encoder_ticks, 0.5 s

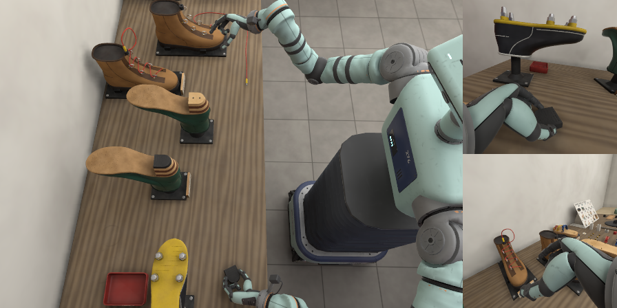R joints 39 30 22 113 51 -109 108, 593 -392 272, 68 39 -62, 50 -87 0, 39, tips 13 4 105, 13 75 106, 6 37 62. L joints 30 74 -51 103 1 -18 147, 538 297 23, 35 -70 -62, -90 -44 0, 22, tips 14 -13 104, 13 -58 105, 5 -37 57. Torso joints 212. Camera 542 336 1052, 0 -39 -92, -100 -1 0
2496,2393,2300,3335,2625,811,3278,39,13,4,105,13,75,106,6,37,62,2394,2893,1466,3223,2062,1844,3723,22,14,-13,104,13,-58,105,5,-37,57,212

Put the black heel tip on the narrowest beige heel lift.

2497,2393,2300,3335,2626,809,3279,39,13,4,105,13,75,106,6,37,61,2495,2844,1399,3342,2172,1621,3750,7,14,-18,104,13,-54,104,5,-37,55,211
